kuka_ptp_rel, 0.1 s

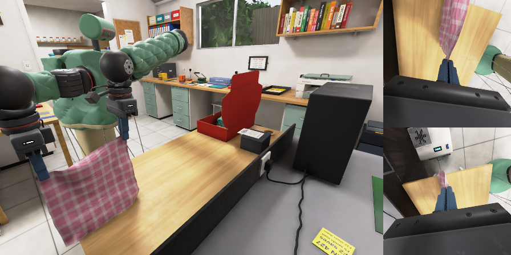R joints 84 97 -76 117 -86 97 -49, 528 -658 205, 0 0 -100, -93 36 0, 2. L joints 111 -16 -101 76 116 -74 -24, 606 -457 231, -2 -8 -100, -93 36 -1, 2. Torso joints 576. Base. Camera 1003 -838 468, -36 85 -39, 92 38 -2

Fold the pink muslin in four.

R: PTP_REL {A1 -0.15, A2 0.85, A3 -0.25, A4 1.14, A5 0.04, A6 -0.47, A7 0.29}
R: GRIP(3.1)
L: PTP_REL {A1 0.24, A2 0.36, A3 -0.14, A4 1.74, A5 -0.15, A6 0.73, A7 1.18}
L: GRIP(2.9)
